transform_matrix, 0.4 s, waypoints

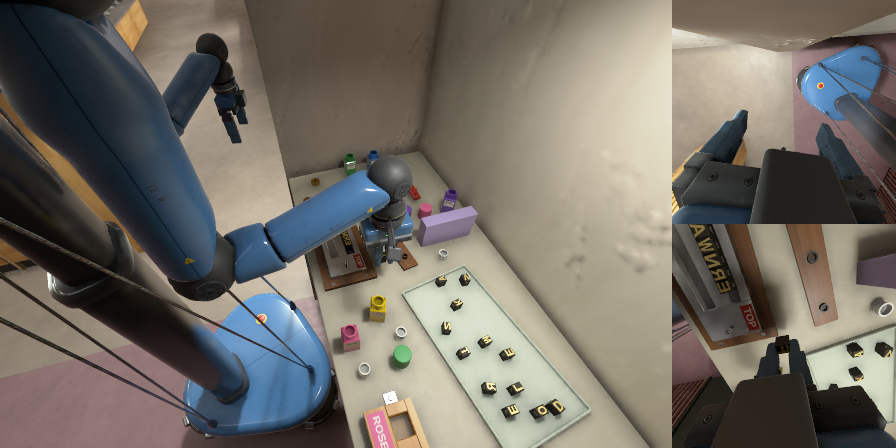R 370 -263 76, 0 -1 -100, 92 -39 1, 17. L 300 329 143, 1 1 -100, -56 -83 -1, 94. Base. Camera 91 -536 629, 34 57 -75, 82 -57 -6
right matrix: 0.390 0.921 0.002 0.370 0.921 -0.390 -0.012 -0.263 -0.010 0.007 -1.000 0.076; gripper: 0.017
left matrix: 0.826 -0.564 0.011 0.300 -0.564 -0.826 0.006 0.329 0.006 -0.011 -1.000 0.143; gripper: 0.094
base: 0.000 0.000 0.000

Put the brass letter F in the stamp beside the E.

right matrix: 0.348 0.937 -0.001 0.343 0.937 -0.348 -0.001 -0.190 -0.002 -0.001 -1.000 0.070; gripper: 0.000
